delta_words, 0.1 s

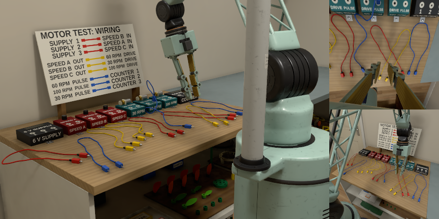R 105 378 1585, 25 96 -11, 80 -14 59, 30. Camera 489, -1 27 96, 100 2 0

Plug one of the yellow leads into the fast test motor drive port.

R right 22 down 10 near 21 tipnear 9 cw 4 tipright 5
